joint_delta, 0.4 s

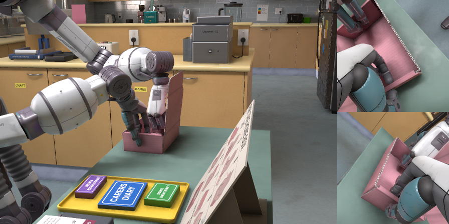R joints 25 26 -28 114 46 -74 -44, 548 -60 826, 21 -5 -98, 22 98 0, 4, tips 20 40 153, 29 63 154, 5 65 153. L joints 46 32 -48 102 49 -90 -52, 594 140 814, 16 45 -88, 9 88 47, 2, tips 25 -40 131, 28 -70 130, 9 -54 86. Torso joints 540. Base. Camera 820 -1329 1269, -13 96 -26, 99 13 -2

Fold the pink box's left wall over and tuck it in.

R500498499495501504497496t503526492i500485493m501495497 L508497482505465482520498t502481492i501509497m500500493
